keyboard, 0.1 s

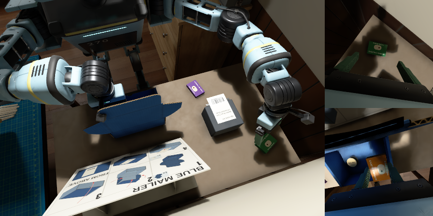R -178 617 267, 1 100 0, -96 1 -27, 49. L 385 644 187, 24 93 -28, -76 0 -65, 110. Base. Camera 735, 0 92 40, 100 0 0

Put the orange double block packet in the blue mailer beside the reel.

R> d4 f1 x3
